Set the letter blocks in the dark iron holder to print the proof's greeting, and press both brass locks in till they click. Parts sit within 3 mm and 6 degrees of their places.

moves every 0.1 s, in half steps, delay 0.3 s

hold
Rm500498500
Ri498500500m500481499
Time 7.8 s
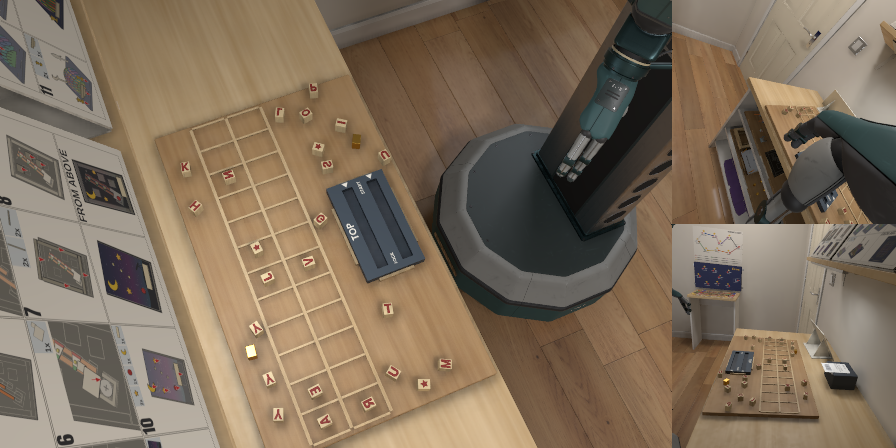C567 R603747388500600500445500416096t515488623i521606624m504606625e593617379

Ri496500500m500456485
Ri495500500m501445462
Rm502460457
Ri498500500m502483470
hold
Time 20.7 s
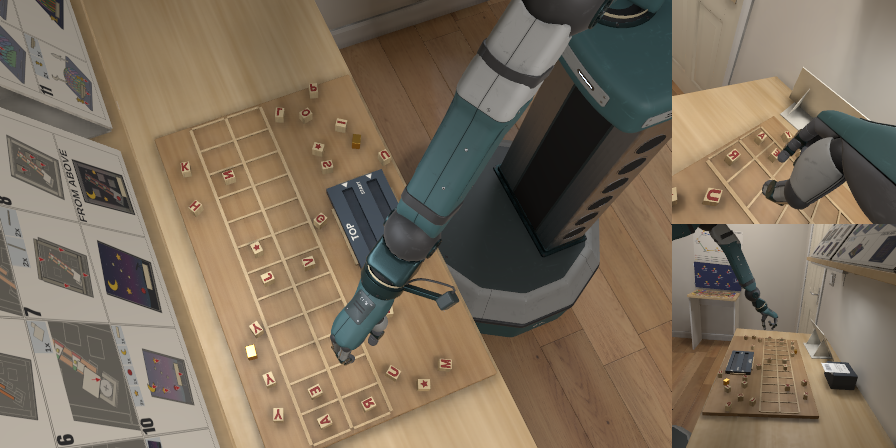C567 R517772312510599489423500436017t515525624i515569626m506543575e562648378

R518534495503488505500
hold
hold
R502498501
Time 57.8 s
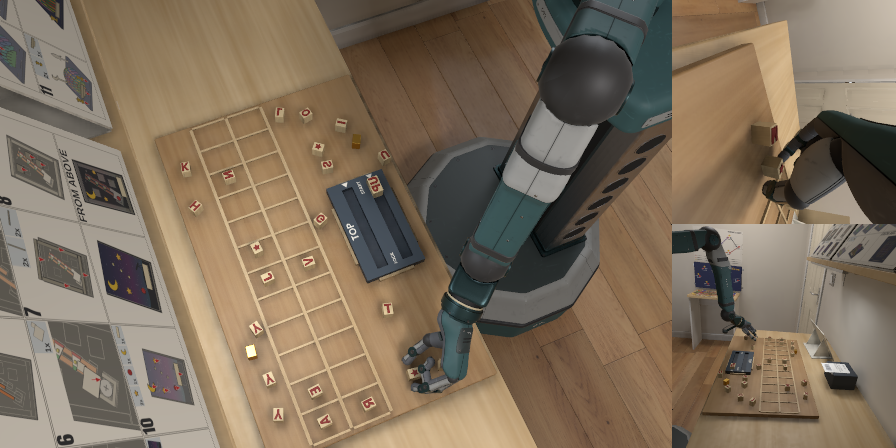C567 R537793307434573483526500403017t515524624i515569626m506544574e572667363

R493482496506536454500
R493488496503546449500
R492488498499552449500
R494488500494554452500
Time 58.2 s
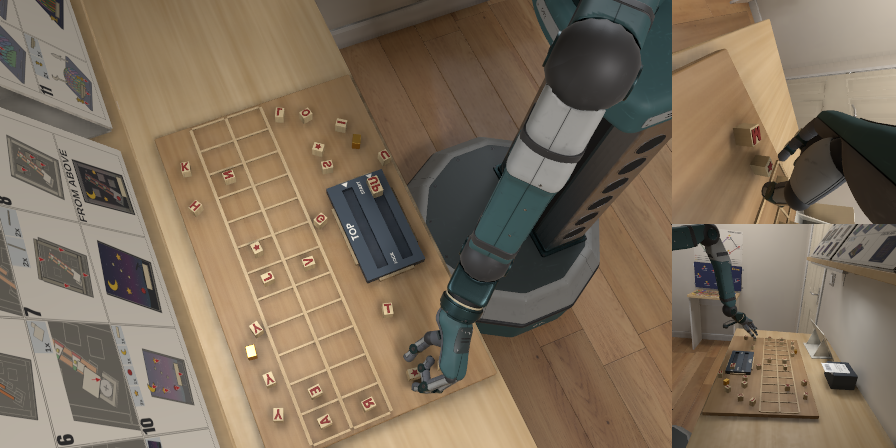C567 R537789307443581490517499401020t515523624i515571626m506544574e572661365

R495490503491556455500
R496494505485556460500
R498496508482558463500
R499498510478558464500
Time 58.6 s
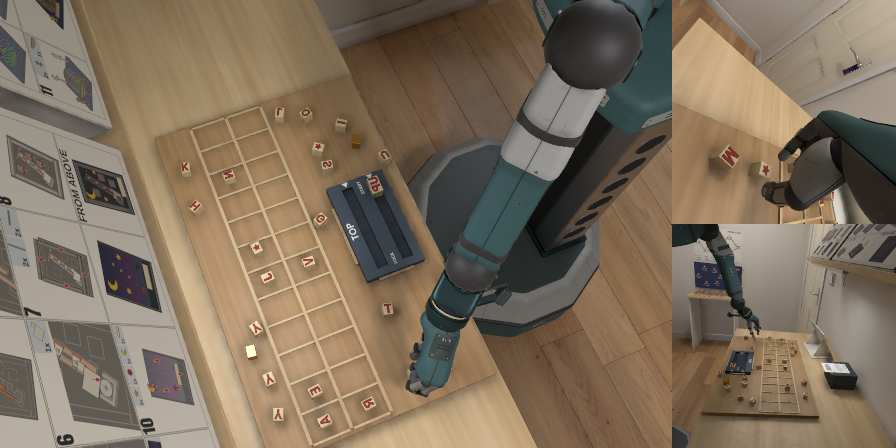C567 R537787307476597504480499402020t515523624i515571626m506544574e571656367

R498500512475558467500
R500500513470556470500
R502502513465556470500
R504504516460552473500
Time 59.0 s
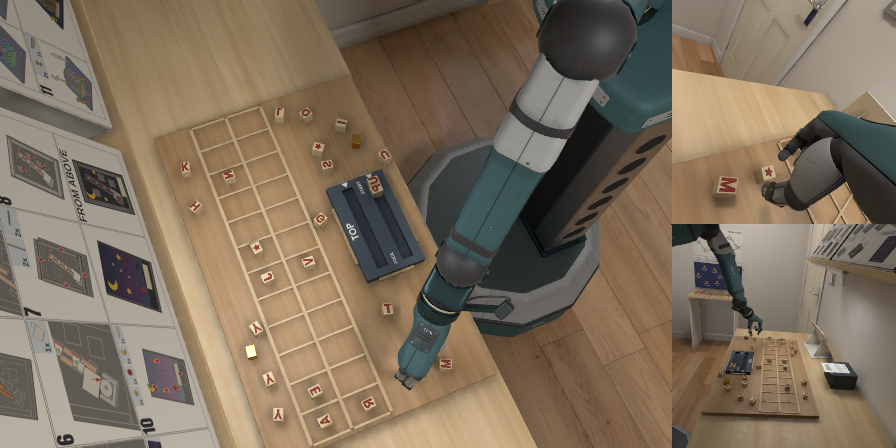C567 R538786308505600495440499420020t515523624i515571626m506544574e569655369

R504506516457548476500
R502508513460538481500
R501508509466526487500
R503504505481514494500
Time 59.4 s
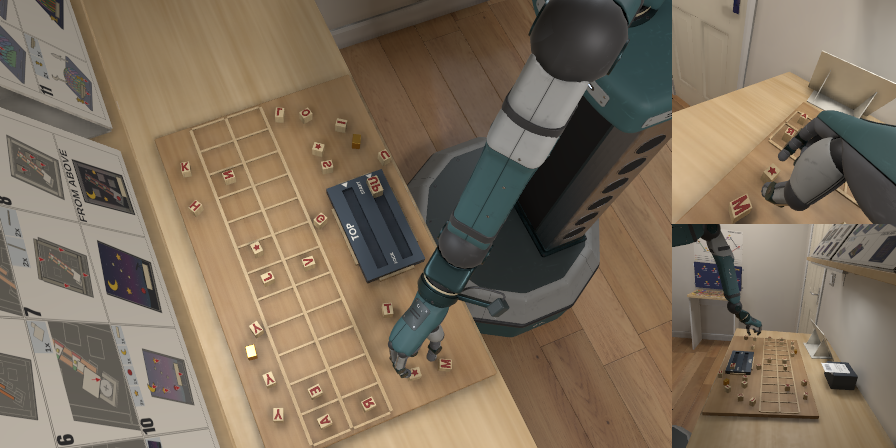C567 R539786310519592465413499450020t515523624i515571626m506544574e567656369

R501502503
hold
R500500500500500500500
R498500499
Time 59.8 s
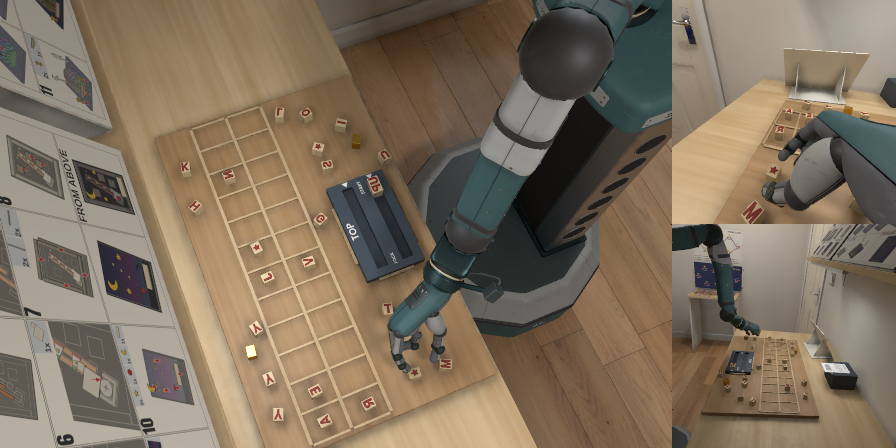C567 R539787311519578441405499470020t515523624i515571626m506544574e565662368

R491504489
R485508481501502498500
R488514486
R495518496
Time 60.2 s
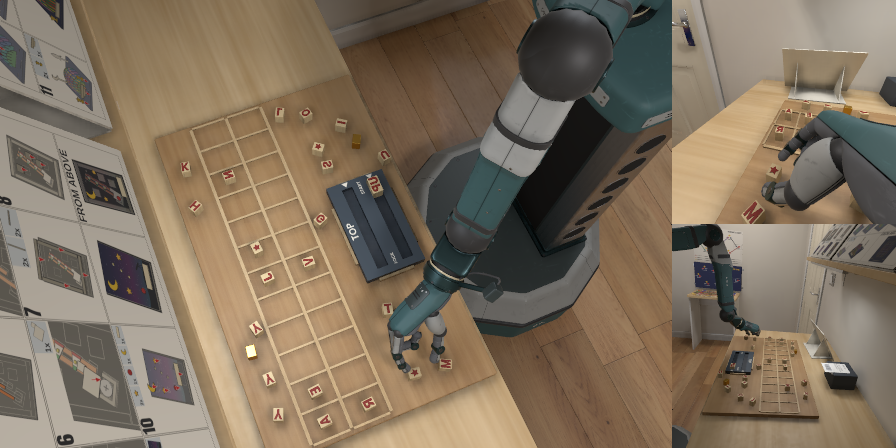C567 R539787311518578440405499470020t515523624i515571626m506544574e565662368

R499518502
R499514502t500505500i499495500
R500510500
Ri500494500
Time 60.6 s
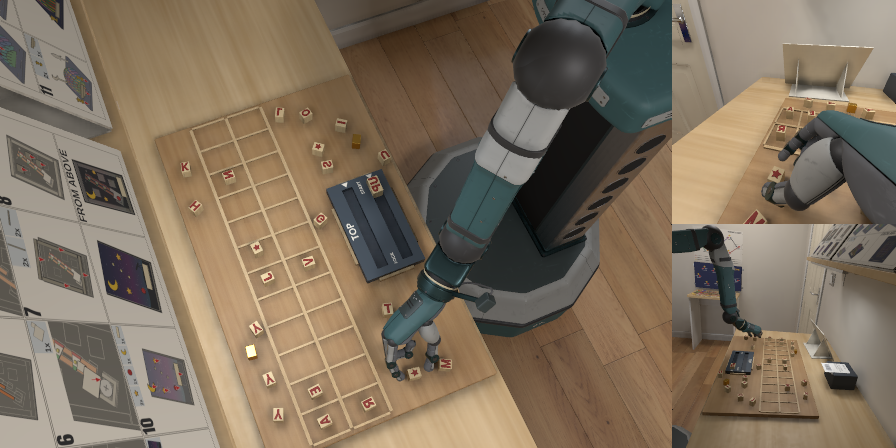C567 R537791308519578440404501471020t515523624i515571626m506544574e565665367

Rt500504500i500494500
Ri501494500
Rt500503500i501494500
Rt500499500i500497499
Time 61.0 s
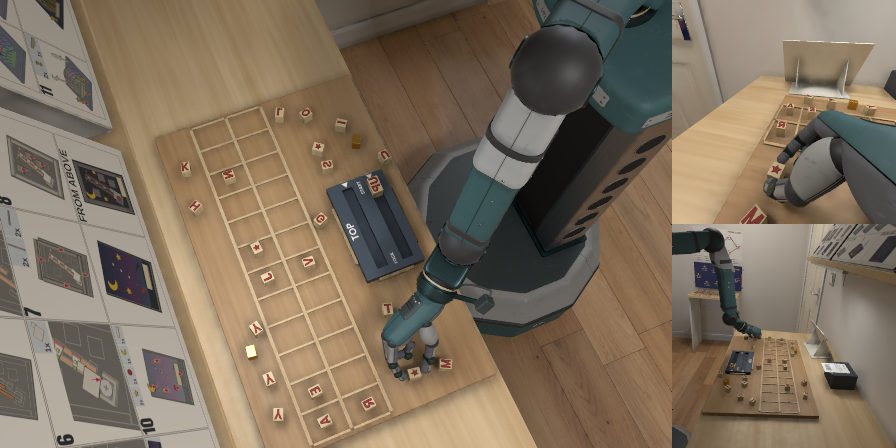C567 R537792308519578440404500471012t515528624i515565626m506544574e564668367

Rt500502500i500497499m500500499
Rm500500498
Rt501504499i501497499m500500497
R500500500502498501500
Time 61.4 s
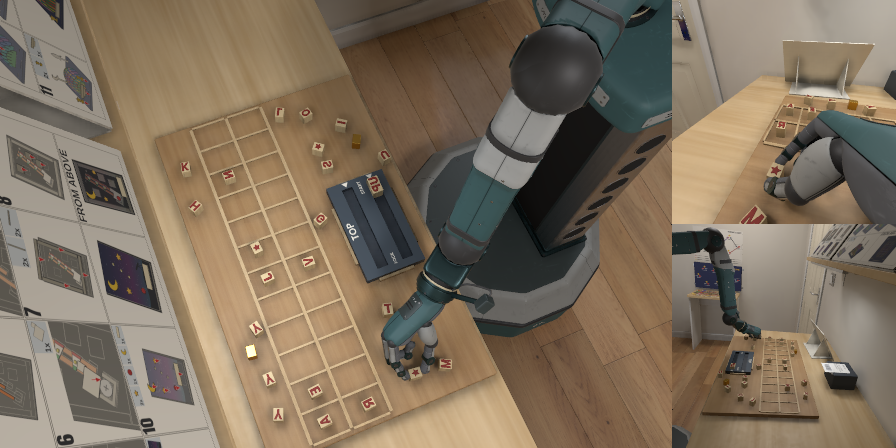C567 R537792308519578440404500471010t515528624i515561626m506544574e564667367

R498500499511492505500
R499498497520484508500
R499498496528478511500
R499498496531472514500
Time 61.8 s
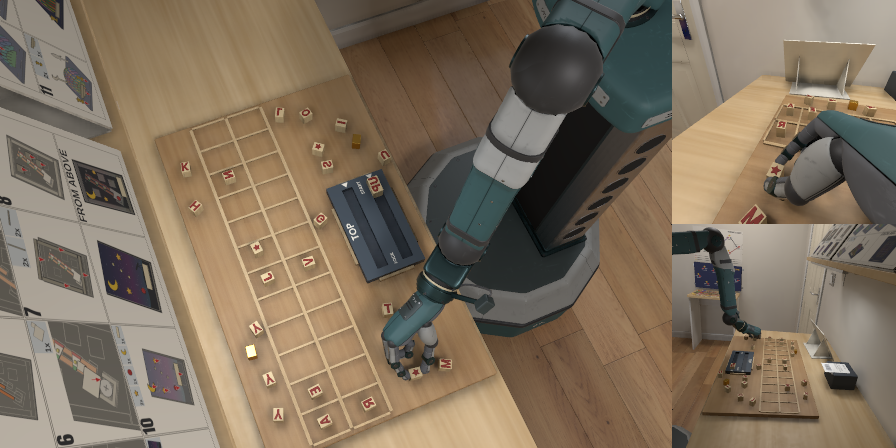C567 R537792308519579442405500469009t515529624i516561625m506544571e564667367

R499496496531468516500
R499498497528466517500
R499498496526466517500
R501498496524464518500
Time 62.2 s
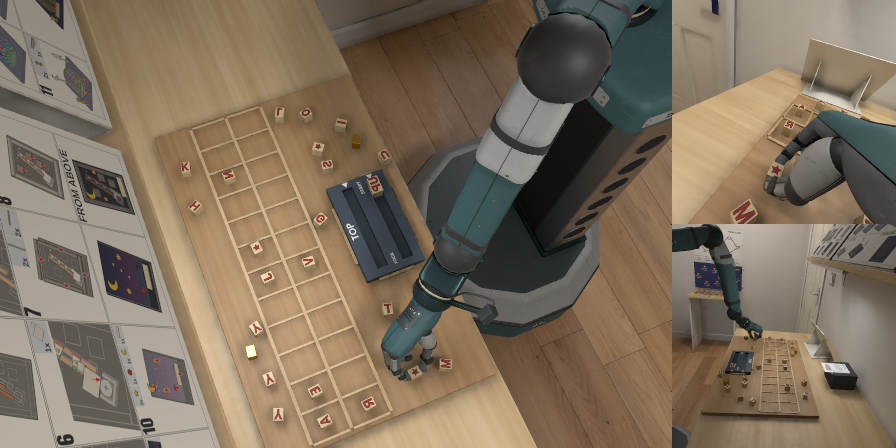C567 R537793308519591463412500453009t516529624i516561625m506544571e565663368

R501500496523462520500
R501500496519464519500
R503500499516468517500
R503496499512472516500
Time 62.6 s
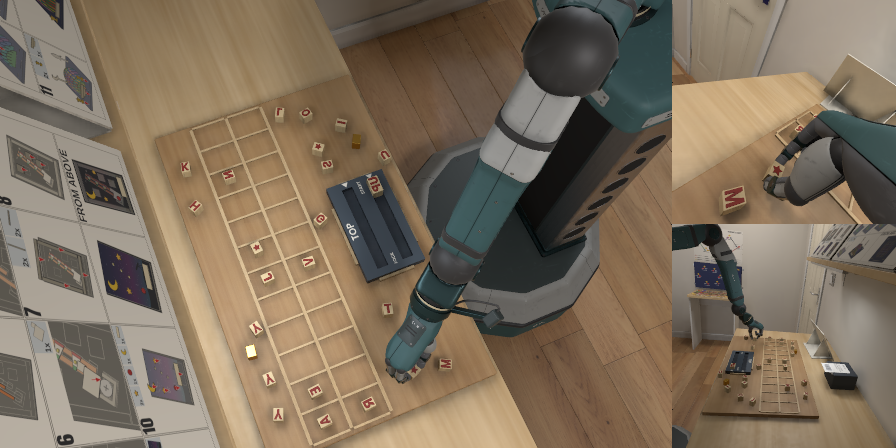C567 R537792308513598485427499431009t516529624i516561625m506544571e566661368

R501474504
R498454514501498503500
R493454550500508500500
R489468584499514497500
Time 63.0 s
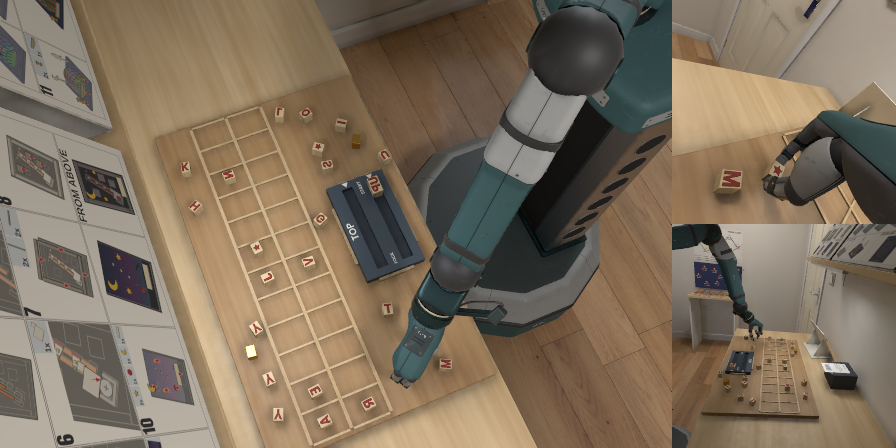C567 R537792308502600498444500417009t516529624i516561625m506544571e567660367

R485480602499518497500
R483486608499520497500
R483486610501520498500
R484488612501522498500
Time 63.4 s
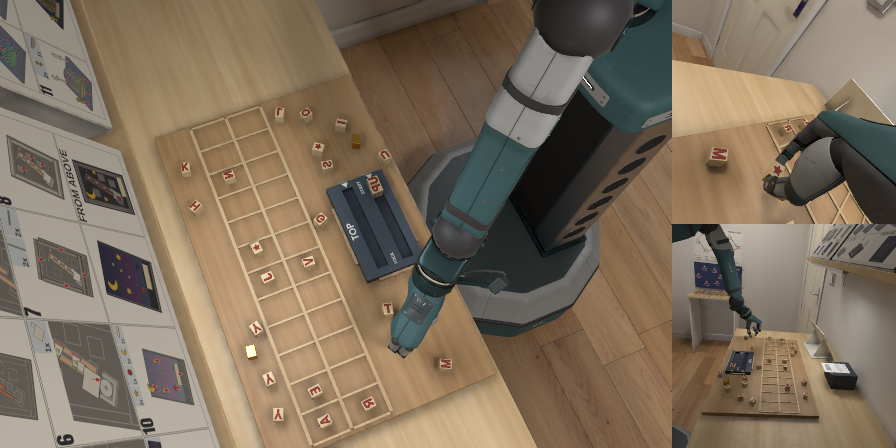C567 R535783321503600497439499421009t516529624i516561625m506544571e567650373

R482492612499524497500
R482498614499524497500
R482506614501526498500
R482510614501526498500
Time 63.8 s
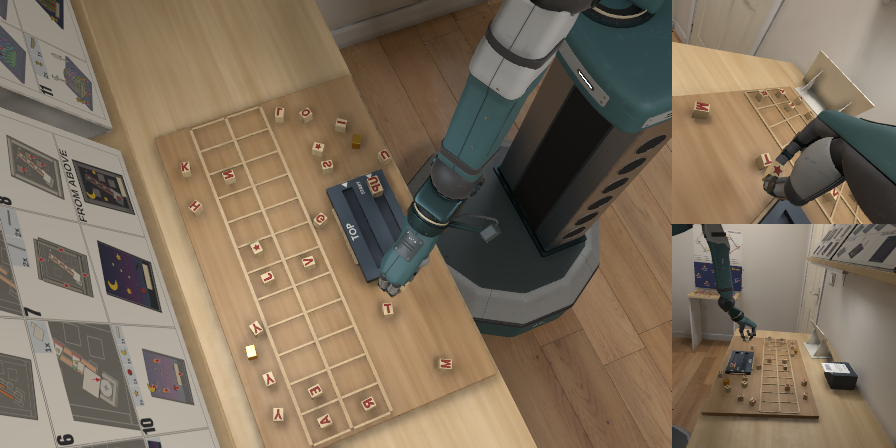C567 R532780344504600496427499431009t516529624i516561625m506544571e562643382

R482514612498528499500
R483516608498528499500
R484514591500524500500
R487512569500518500500
